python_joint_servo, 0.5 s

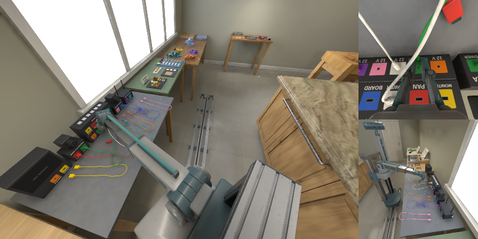R joints -1 86 119 119 15 -59 -30, 849 56 57, 45 22 -87, -43 90 0, 11. Torso joints 655. Base. Camera 7 109 805, 45 -52 -73, -76 -65 0
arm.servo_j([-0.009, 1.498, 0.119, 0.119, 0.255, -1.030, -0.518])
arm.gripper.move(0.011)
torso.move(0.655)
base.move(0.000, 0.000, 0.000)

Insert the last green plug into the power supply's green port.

arm.servo_j([-0.010, 1.495, 0.122, 0.122, 0.260, -1.031, -0.516])
arm.gripper.move(0.000)
